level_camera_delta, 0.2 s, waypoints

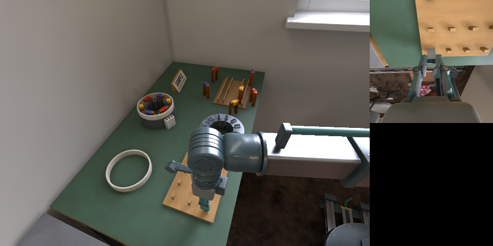R 13 543 236, 0 100 0, 37 0 93, 20. Base. Camera 620, -6 70 71, 100 9 0

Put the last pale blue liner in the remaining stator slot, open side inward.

R502477504500502500494 B500500500
